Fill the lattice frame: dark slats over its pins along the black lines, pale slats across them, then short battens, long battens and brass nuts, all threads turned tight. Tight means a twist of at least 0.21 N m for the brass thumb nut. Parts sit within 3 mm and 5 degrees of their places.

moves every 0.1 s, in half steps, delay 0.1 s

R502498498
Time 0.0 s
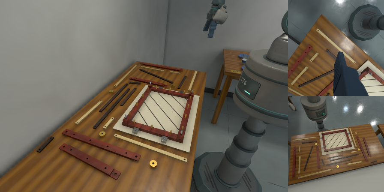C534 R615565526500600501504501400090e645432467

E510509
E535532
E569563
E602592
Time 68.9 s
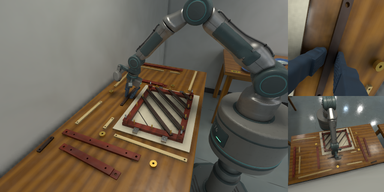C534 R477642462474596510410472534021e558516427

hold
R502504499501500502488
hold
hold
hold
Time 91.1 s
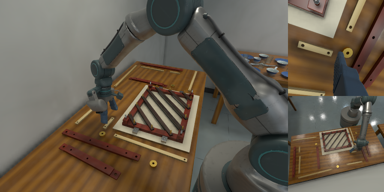C534 R455632388494598483465482408090e520511355

R491508499
R499500498
hold
hold
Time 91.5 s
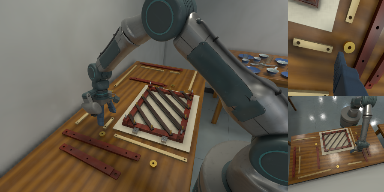C534 R454634388493598483462482409090e519512355

hold
hold
R502498499
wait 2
R502506499
R502514499
R503526501
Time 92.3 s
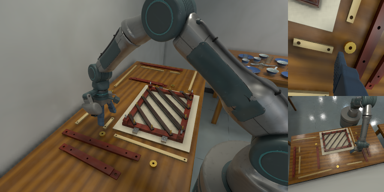C534 R454636388493598483462482409090e519513356

R504528499
R504526499
R501518497
R501514497
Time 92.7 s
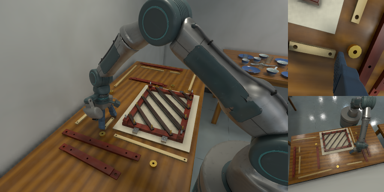C534 R454641389493598483462482409090e517516357

R501510497
hold
hold
R502498499500502500484
hold
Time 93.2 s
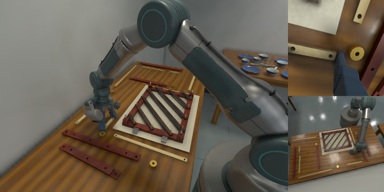C534 R454643389493598484462482409090e516517357

hold
hold
hold
hold
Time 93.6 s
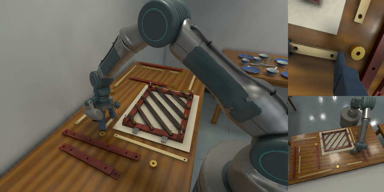C534 R454642389493599485461483410082e517517357

R502500495498498501491
hold
hold
hold
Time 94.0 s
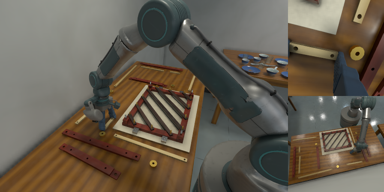C534 R454642389493599485462484409081e517517357

R501494497
R501484497
R501460497
R506436498
R518420496500504500500
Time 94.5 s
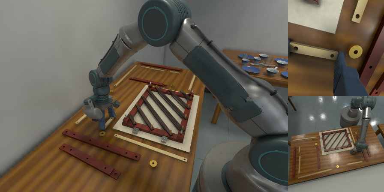C534 R454638389493598484462482409081e519513355

R534420494500510500500
R563430487500518500500
R594444482500526500500
R617464477500532500500
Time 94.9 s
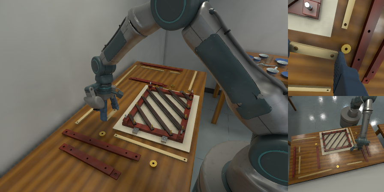C534 R460625388492598485456482412081e526504352

R627484477499534498500
R629496476499536498500
R630498476499536498500
R631498474500536497500
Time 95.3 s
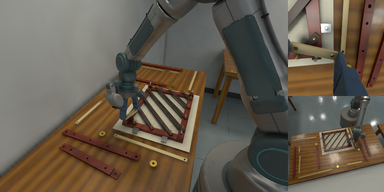C534 R487621383487598487434482427081e546488345

R631498474500536497500
R630502476500536497500
R629506476500534497500
R619514479500532497500
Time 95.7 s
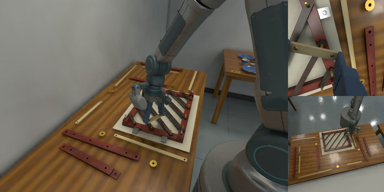C534 R513621378485598490418482446081e560481340

R601520480500528497500
R568518488501518498500
R538512493501510498500
hold
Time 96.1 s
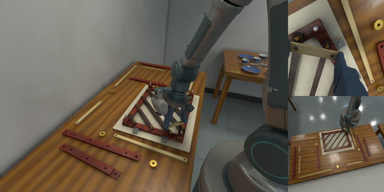C534 R531625375483598493410482460081e566479339

hold
R501498498
hold
hold
hold
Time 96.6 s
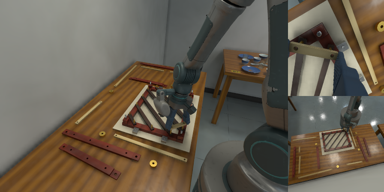C534 R532625375484599493410483461081e566479340

R503502499
R503506499
R503508499
R503506499
R503506499
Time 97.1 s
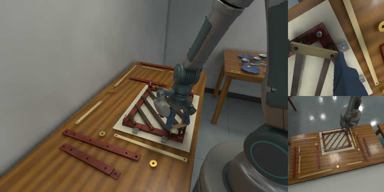C534 R532627375484598493410483461081e565480341

R503506499
R501508498
R501510498
R501512498
